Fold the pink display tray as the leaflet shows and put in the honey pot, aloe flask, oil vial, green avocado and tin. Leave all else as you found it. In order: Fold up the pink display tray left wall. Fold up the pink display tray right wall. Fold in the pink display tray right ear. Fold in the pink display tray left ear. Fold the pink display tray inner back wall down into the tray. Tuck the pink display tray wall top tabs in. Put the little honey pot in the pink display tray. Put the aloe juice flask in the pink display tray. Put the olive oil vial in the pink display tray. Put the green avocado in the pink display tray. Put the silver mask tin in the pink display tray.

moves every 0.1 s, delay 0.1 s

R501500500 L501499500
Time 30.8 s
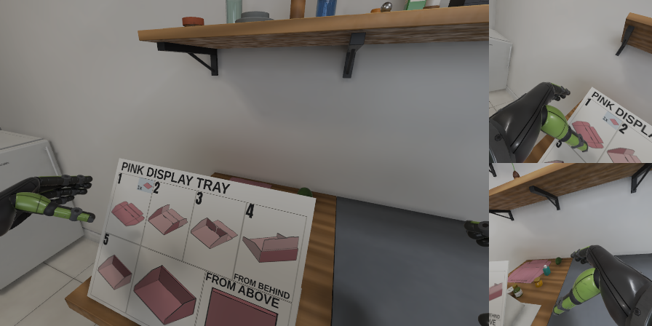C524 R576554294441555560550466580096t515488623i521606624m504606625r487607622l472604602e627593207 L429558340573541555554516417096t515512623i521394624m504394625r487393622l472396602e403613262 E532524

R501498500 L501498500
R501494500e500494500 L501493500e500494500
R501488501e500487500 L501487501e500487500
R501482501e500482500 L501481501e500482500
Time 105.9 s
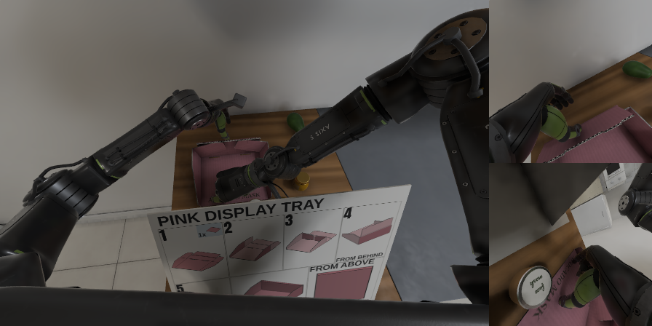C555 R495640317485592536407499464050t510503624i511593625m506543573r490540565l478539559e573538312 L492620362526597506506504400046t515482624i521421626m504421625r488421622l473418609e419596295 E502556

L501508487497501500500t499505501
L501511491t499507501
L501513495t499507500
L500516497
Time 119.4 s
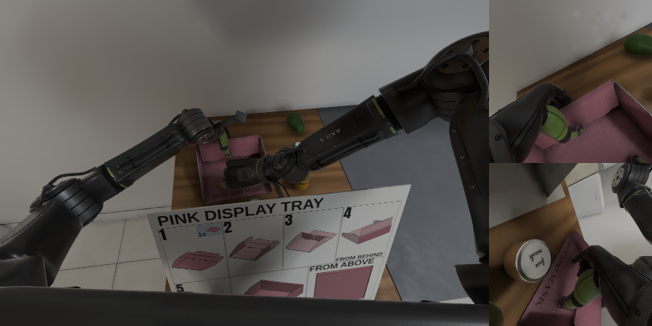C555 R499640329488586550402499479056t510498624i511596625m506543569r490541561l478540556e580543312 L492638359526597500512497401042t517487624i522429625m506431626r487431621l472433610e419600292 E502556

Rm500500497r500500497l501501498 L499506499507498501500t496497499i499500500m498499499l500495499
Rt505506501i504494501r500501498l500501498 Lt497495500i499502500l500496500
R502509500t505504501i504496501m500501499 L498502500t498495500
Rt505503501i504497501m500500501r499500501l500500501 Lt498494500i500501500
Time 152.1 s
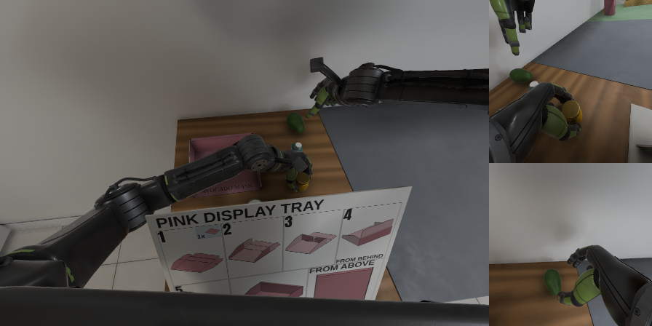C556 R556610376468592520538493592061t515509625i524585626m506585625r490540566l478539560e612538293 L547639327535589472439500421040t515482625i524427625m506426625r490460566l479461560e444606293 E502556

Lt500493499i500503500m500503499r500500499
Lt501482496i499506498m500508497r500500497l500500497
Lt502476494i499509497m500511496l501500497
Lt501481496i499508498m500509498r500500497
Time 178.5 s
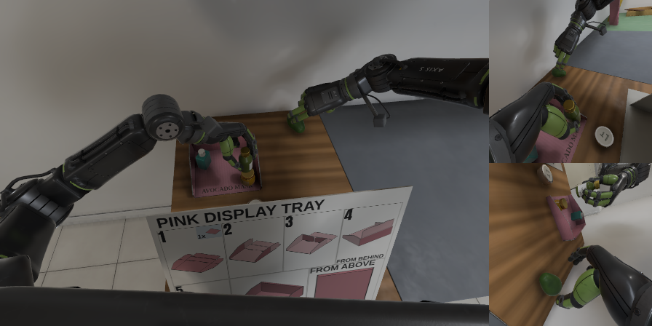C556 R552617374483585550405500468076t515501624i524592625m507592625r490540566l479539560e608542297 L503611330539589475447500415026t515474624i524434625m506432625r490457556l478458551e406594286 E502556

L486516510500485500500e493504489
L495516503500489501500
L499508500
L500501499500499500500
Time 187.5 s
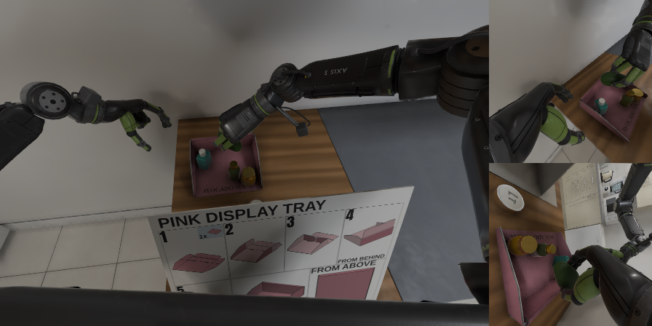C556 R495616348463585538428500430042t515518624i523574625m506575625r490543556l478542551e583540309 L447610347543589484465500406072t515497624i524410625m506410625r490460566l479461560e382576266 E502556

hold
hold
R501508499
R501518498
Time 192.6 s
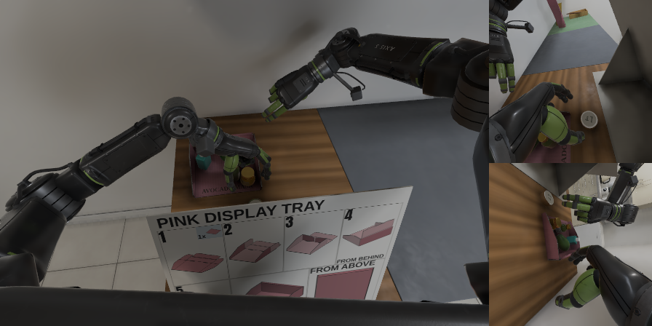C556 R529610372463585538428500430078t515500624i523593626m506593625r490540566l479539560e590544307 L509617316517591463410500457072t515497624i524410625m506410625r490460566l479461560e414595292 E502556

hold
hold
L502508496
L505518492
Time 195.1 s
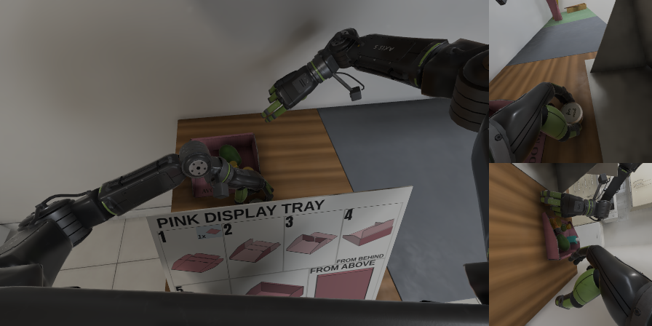C556 R529610372463585538428500430078t515500624i523593626m506593625r490540566l479539560e590545307 L513639307517591463410500457042t515481624i524424625m506423625r490460563l479461556e415604283 E502556

Lt501479495r500500497l500500498
L500497499
L500486499i499511498r500499497l500499498
L499473499e498489511
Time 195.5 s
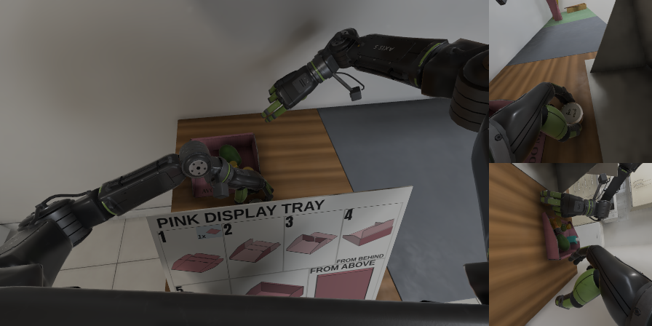C556 R529610372463585538428500430078t515500624i523593626m506593625r490540566l479539560e590545307 L513638307517591463410500457042t515481624i524425625m506424625r490460559l479460554e415604284 E502556

L498460500
L497453501r500499498l500499498
L493460504500496500500
L488471508500491500500
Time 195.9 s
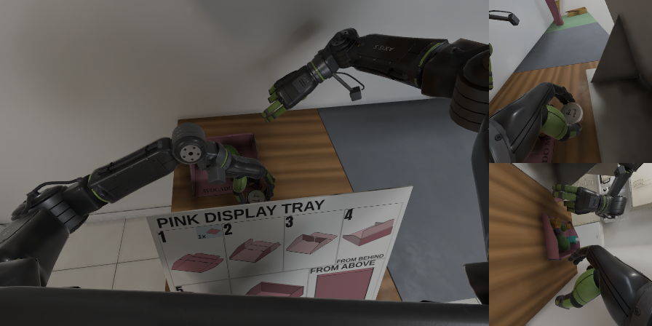C556 R529610372463585538428500430078t515500624i523593626m506593625r490540566l479539560e590545307 L513623308518591463410500456042t515481624i524425625m506424625r490459557l478459552e414598288 E502556

L485482509500487500500r499498499
L484490510500484500500
L483495511500482500500
L482498512500482500500
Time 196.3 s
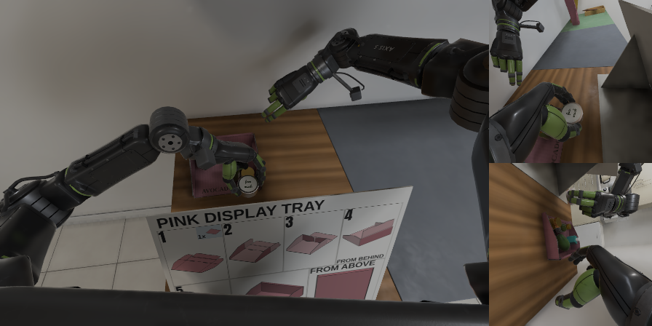C556 R529610372463585538428500430078t515500624i523593626m506593625r490540566l479539560e590544307 L506614313526591469422500437042t515481624i524425625m506424625r490457556l478458551e407595286 E502556

L481499513500482501500
L481499514499482501500
L481499513500482500500
L481499513500482500500
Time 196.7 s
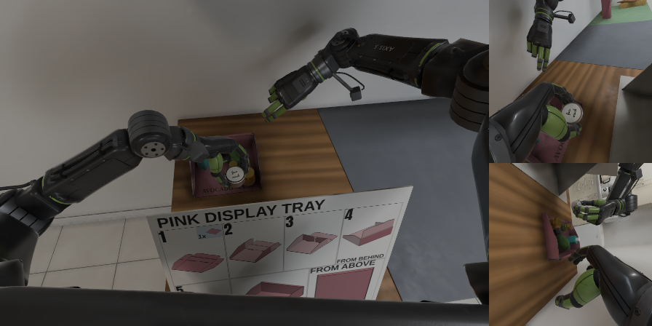C556 R529610372463585538428500430078t515500624i523593626m506593625r490540566l479539560e590545307 L498614320533591476442500418042t515481624i524425625m506424625r490457556l478458551e401594281 E502556

L482499513500482500500
L482499513500482501500
L484502511500482501500
L486505509500482500500
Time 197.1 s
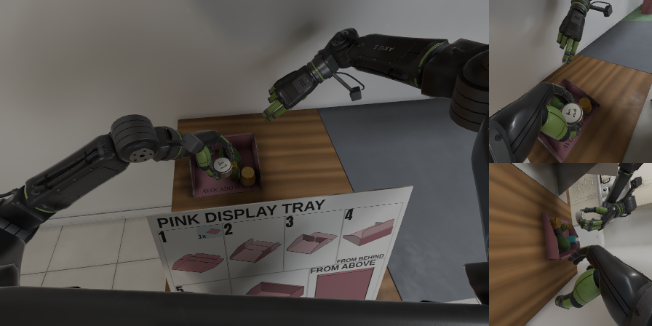C556 R529610372463585538428500430078t515500624i523593626m506593625r490540566l479539560e590545308 L490614326538591486467500406042t515481624i524425625m506424625r490457556l478458551e398594277 E502556

L492512505500483500500
L497516501500484501500
L500511499500490501500
hold
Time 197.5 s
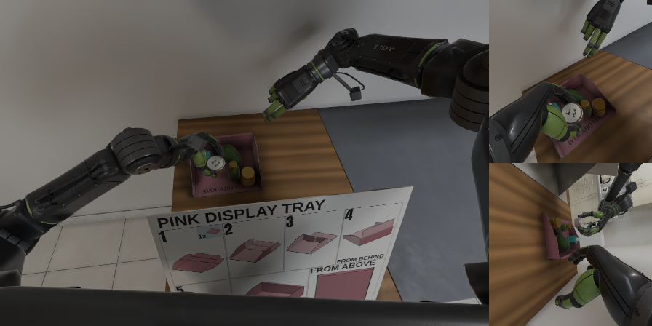C556 R529610372463585538428500430078t515500624i523593626m506593625r490540566l479539560e590545308 L487619329540591496491500400042t515481624i524425625m506424625r490457556l478458551e399598273 E502556

hold
hold
L499508499
L499519498
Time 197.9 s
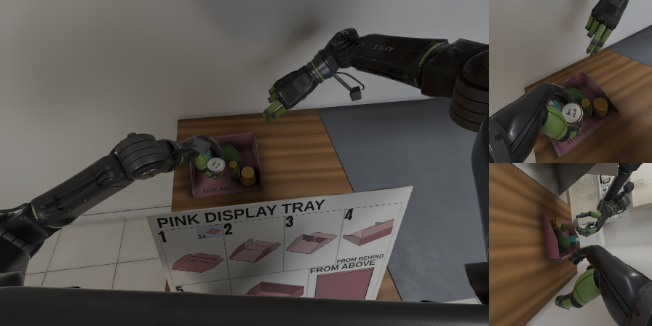C556 R529610372463585538428500430078t515500624i523593626m506593625r490540566l479539560e590545308 L487620329540591497492500400042t515481624i524425625m506424625r490457556l478458551e399599273 E502556

L498526498500499500500
L498529498
L499526498
L500520499
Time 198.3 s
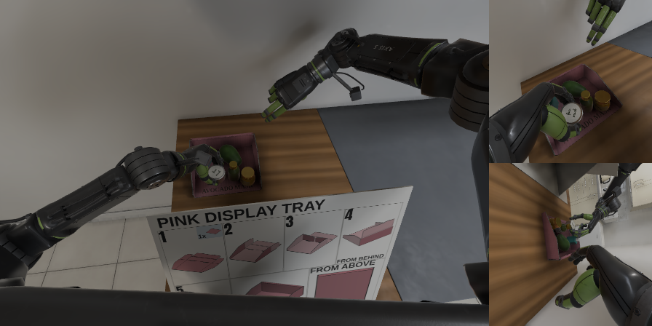C556 R529610372463585538428500430078t515500624i523593626m506593625r490540566l479539560e590545308 L486632328540591496492499400042t515481624i524425625m506424625r490457556l478458551e399602267 E502556

L500515499
L501511499t501483497i499508499m500508499
L501506499t500494500i499503500m500503500
Lt500501500i500499500m500499500
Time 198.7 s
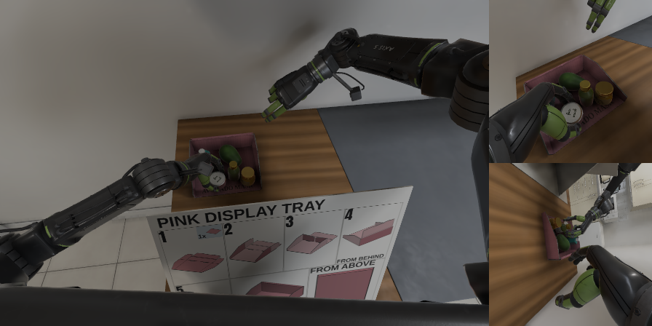C556 R529610372463585538428500430078t515500624i523593626m506593625r490540566l479539560e590545308 L486638328541591497492500400042t515482624i524425625m507424625r490457556l478458551e400604265 E502556

Lt500503500i500497500m500497500
Lt500505500i500495500m500495500
L500500499t500510500i500490500m500490500r500502504l500501504
Lt500507500i500493500m500492500r500501504l500501503
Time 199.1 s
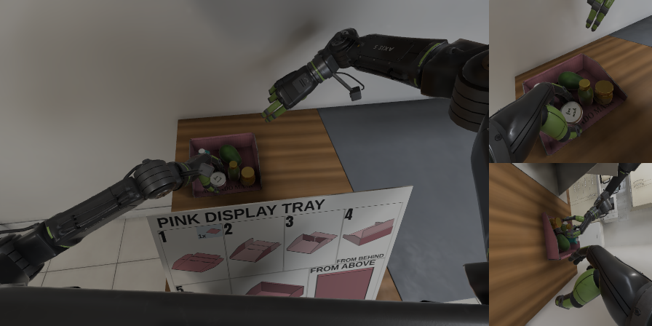C556 R529610372463585538428500430078t515500624i523593626m506593625r490540566l479539560e590545308 L486639328540591497492500400049t515485624i524422625m507421625r490457556l478458551e400604265 E502556

Lm500493500r500502507l501502505
Lm499496500l500500503
Lr500500504l500499503
Lr500500502l500500502
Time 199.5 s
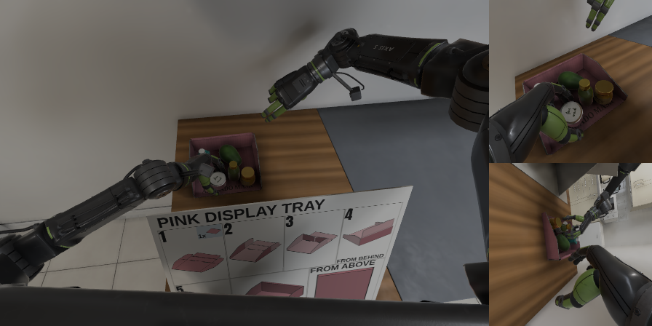C556 R529610372463585538428500430078t515500624i523593626m506593625r490540566l479539560e590545308 L486639328540591497492500400064t515492624i524415625m506412625r490460563l478460556e400604265 E502556

Lm500499501r500500502
Lm500500501
L499497499r500500501l501500501
L495487499
L492474500m500502500e490486507
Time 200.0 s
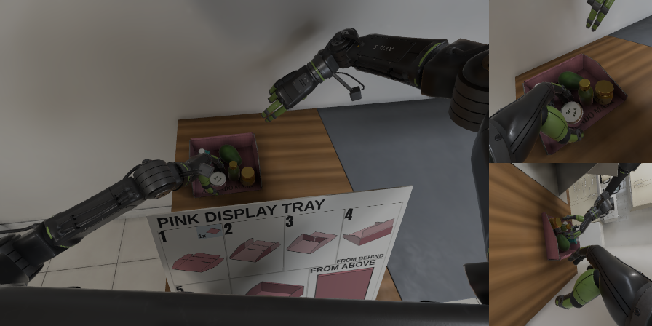C556 R529610372463585538428500430078t515500624i523593626m506593625r490540566l479539560e590545308 L486638328540592497492500400064t515492624i524415625m506412626r490460565l478460558e399603265 E502556

L494462500m500503500l500501501e491483513
L495454501t500507500i500493500m500495500
L490454507500501500500t500510500i500489500m500491500
L481458515
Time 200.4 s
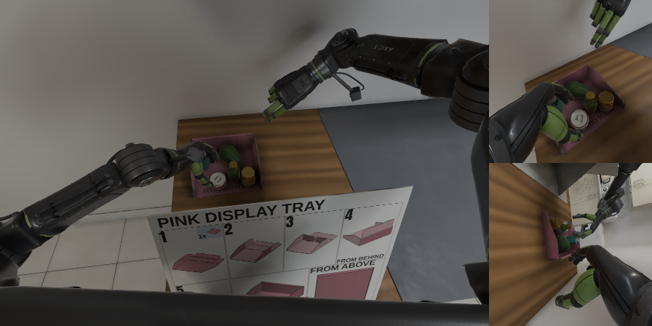C556 R529610372463585538428500430078t515500624i523593626m506593625r490540566l479539560e590545308 L483621329541591497493500400070t515496625i524411626m506410626r490460566l478461559e395595271 E502556

L471467523
L465477528
L469483526
L476487520
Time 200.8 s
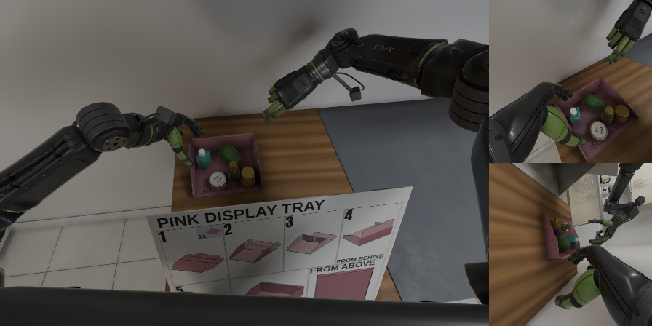C556 R529610372463585538428500430078t515500624i523593626m506593625r490540566l479539560e590545308 L469608340540591497492500400083t515502624i524404626m506405626r490460566l478461559e389585272 E502556

L487493510
L497497502
hold
hold
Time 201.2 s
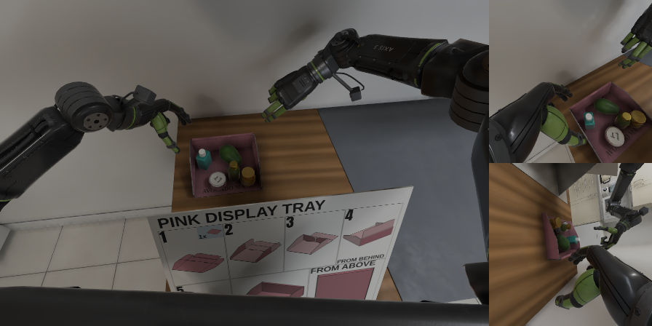C556 R529610372463585538428500430078t515500624i523593626m506593625r490540566l479539560e590545308 L464606345540591497492500400083t515502624i524404626m506405626r490460566l478461559e388583272 E502556

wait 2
L502500498
hold
L501499499
hold
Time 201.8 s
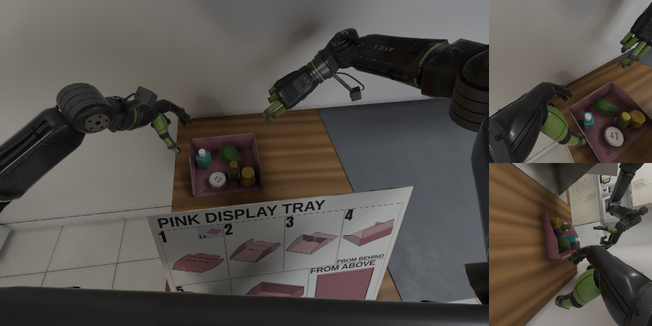C556 R529610372463585538428500430078t515500624i523593626m506593625r490540566l479539560e590545307 L465606344540591497492500400083t515502624i524404626m506405626r490460566l478461559e388584272 E502556

hold
hold
hold
hold
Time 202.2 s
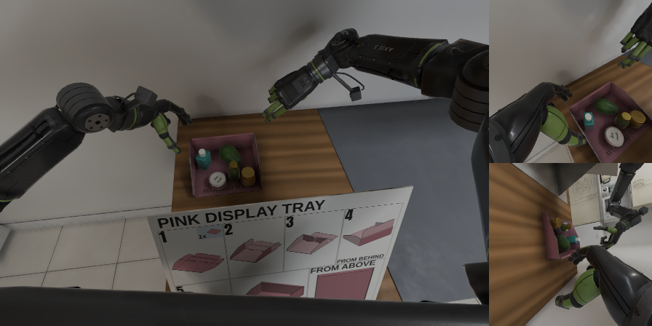C556 R529610372463585538428500430078t515500624i523593626m506593625r490540566l479539560e590545307 L465606344540591497492500400083t515502624i524404626m506405626r490460566l478461559e388584272 E502556

hold
hold
hold
hold
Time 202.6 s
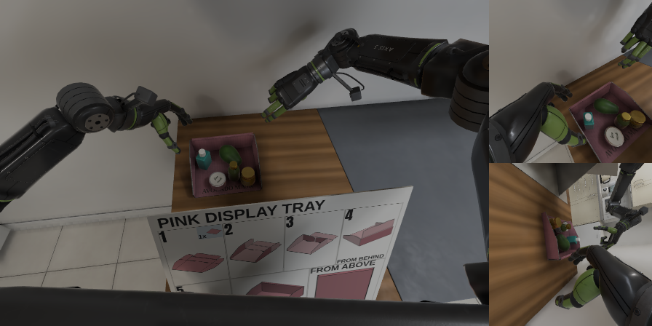C556 R529610372463585538428500430078t515500624i523593626m506593625r490540566l479539560e590545307 L465606344540591497492500400083t515502624i524404626m506405626r490460566l478461559e388584272 E502556

done
